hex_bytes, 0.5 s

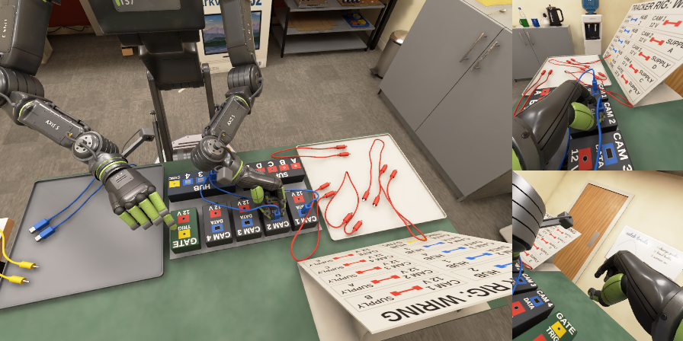R -149 460 182, 56 67 -50, 46 -74 -48, 13, tips 15 27 124, 15 67 125, 6 44 74, -10 40 66, -21 39 60. L 73 560 252, 30 79 -54, -94 13 -33, 0, tips 17 -39 124, 16 -63 127, 7 -45 63, -10 -43 56, -22 -42 51. Base. Camera 625, 4 82 56, 100 -5 0

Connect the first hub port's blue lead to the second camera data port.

7FB80680F800800800DB480080080080080080080080080080080080080080080088D81576E7F6842823FFF800800800800800800800800800800800800800800800800800800
